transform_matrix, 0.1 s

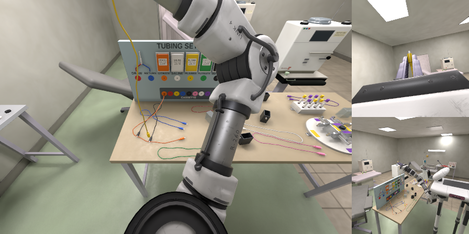R 687 166 814, 89 2 46, 1 -100 2, 11. Base. Head 0 45. Camera 251 0 624, 71 0 -71, 0 -100 0
matrix: -0.456 0.006 0.890 0.687 0.018 -1.000 0.016 0.166 0.890 0.023 0.456 0.814; gripper: 0.011
base: 0.000 0.000 0.000
head: 0.001 0.786

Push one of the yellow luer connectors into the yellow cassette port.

gripper: 0.000
head: 0.003 0.786
